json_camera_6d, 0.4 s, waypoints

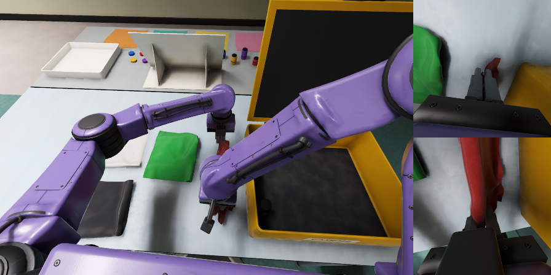R 34 206 565, 4 58 81, 99 8 -11, 17. L 53 6 713, 4 58 81, 100 2 -6, 8. Base. Head 6 54. Camera 643, 0 -58 -81
{"right": {"position": [0.034, 0.206, 0.565], "rotation": [0.130, -0.810, 0.572, 0.991, 0.082, -0.109], "gripper": 0.017}, "left": {"position": [0.053, 0.006, 0.713], "rotation": [0.047, -0.812, 0.582, 0.998, 0.017, -0.057], "gripper": 0.008}, "base": [0.000, 0.000, 0.000], "head": [0.100, 0.950]}

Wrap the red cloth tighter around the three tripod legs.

{"right": {"position": [0.033, 0.205, 0.564], "rotation": [0.127, -0.806, 0.578, 0.991, 0.081, -0.105], "gripper": 0.009}, "left": {"position": [0.051, 0.004, 0.711], "rotation": [0.043, -0.816, 0.576, 0.999, 0.017, -0.051], "gripper": 0.004}, "base": [0.000, 0.000, 0.001], "head": [0.100, 0.951]}
